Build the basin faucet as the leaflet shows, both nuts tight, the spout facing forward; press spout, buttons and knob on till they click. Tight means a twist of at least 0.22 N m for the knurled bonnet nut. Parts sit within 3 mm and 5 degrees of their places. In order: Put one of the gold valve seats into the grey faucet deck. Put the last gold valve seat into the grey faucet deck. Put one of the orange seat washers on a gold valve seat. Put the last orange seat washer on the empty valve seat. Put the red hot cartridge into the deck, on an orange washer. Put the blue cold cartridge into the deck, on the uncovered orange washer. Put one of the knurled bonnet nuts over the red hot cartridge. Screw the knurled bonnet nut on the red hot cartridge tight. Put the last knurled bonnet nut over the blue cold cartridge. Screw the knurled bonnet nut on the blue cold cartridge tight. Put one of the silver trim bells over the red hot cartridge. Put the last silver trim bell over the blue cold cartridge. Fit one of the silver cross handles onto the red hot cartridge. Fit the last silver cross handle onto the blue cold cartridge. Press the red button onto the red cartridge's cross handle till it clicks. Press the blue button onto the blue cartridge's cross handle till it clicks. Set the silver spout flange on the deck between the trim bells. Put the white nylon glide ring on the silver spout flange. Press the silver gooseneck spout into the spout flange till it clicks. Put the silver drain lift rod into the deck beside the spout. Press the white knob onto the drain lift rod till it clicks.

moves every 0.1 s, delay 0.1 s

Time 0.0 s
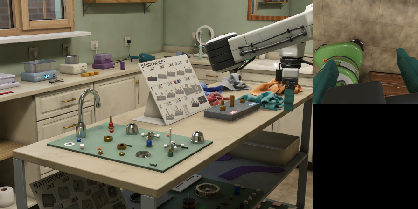C513 R608589606500600500527500596094e547537551

hold
B501498500
B504493500
B508487500
B511481500
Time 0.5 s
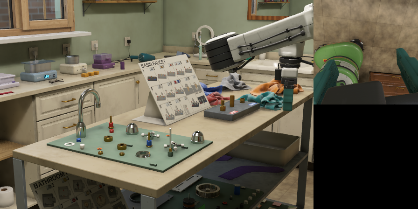C513 R608589608500600500527500596094e547537552

B515474500
B519468500
B522463500
B525457500
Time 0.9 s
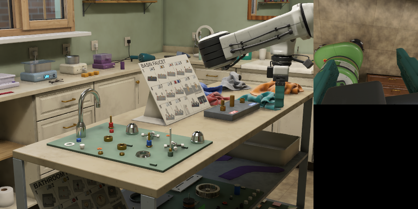C513 R604589623500600500527500596094e544537565

B527453500
B530449500
B532446500
B533443500
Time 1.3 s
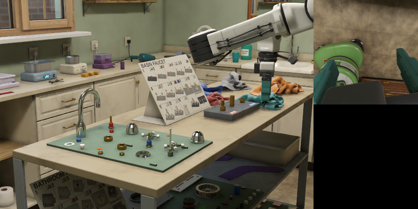C513 R597589647500600500527500596094e538537588

B534441500
B535441500
B535440500
B534441500
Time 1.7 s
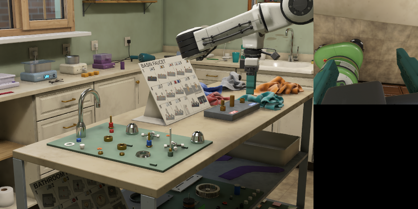C513 R590589676500600500527500596094e530537618

B534442500
B533444500
B531447500
B529450500
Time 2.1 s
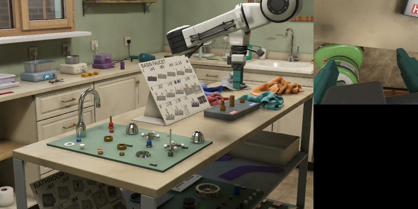C513 R582589705500600500527500596094e522537647

B526455500
B524459500
B521464500
R500500500 B517470500
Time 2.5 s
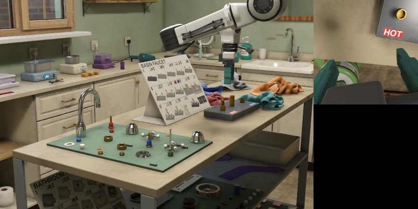C513 R577589727500600500527500596094e516537670

B514476500
B510483500
B506489500
hold
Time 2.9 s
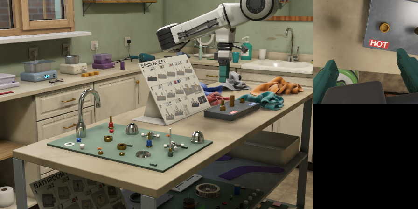C513 R574589738500600500527501596094e513537682

hold
hold
hold
R495501494500501500460
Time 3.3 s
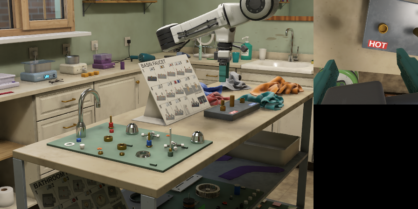C513 R574589739500600500527500596094e513537683

R488502486500502500460
R480503478500503500460
R475503471500504500500
R469503465500505500460e480497454
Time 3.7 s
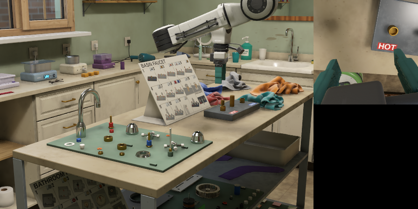C513 R567590731500600500531500595082e509538676

R466503461500507500460e480493448
R464504459499507500463e483493444
R465505459499507500500e487494441
R464505460500507500500e491492439
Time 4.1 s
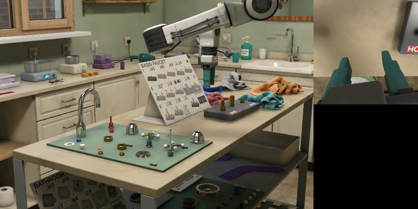C513 R553592714500600500540500592046e501537654

R464505460500507500500e495490439
R465507459499507500500e499489440
R465507459499508501500e504489441
R465508460500508500500e508486442
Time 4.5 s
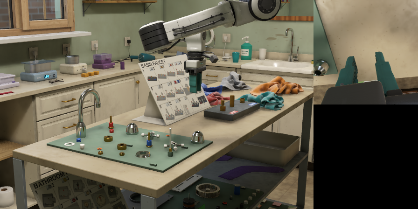C513 R537595697500600500550500587031e499533627

R464508460500507500500
R464509460500507500500
R465509460500507500500
R465509460500507501500e518485458
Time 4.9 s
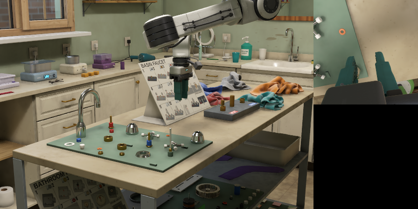C513 R522599679500600500559500581031e504527602

R465510460500507501500
R465511460500507500500
R465511460500507500500
R465512460499507500500
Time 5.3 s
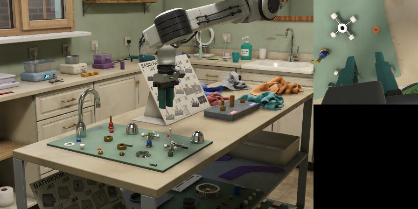C513 R506603662500600500567500574031e513522584

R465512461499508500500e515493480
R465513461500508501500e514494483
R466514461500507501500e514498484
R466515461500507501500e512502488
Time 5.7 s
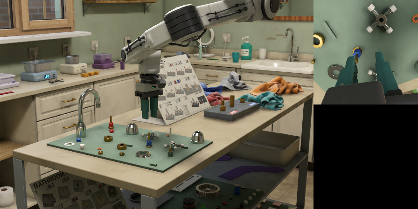C513 R491609644500600500575500566031e520519575

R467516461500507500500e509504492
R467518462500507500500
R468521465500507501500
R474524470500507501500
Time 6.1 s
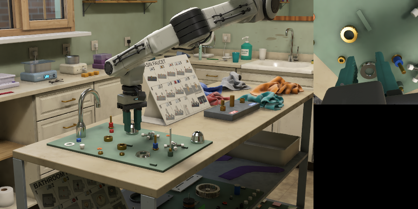C513 R477617628500600500582500558031e524522571

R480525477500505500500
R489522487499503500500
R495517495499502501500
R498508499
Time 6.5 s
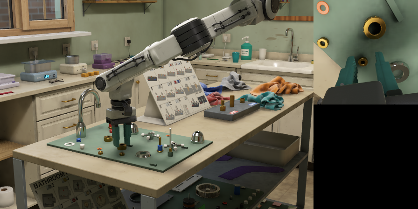C513 R469627619501600500585500552031e525529572

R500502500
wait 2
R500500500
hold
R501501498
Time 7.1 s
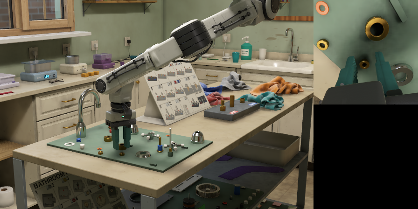C513 R469628619500600500586500552031e525530573

R502503494e502499498
R502505491e503500497
R502505491e504502497
R502506493e503503498
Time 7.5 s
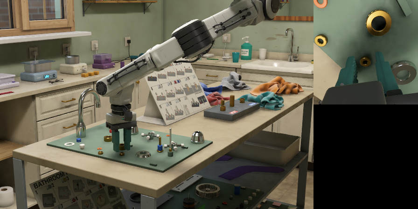C513 R469630616500600500586500551031e526530572

R501507496
R500506499
R500502500
hold
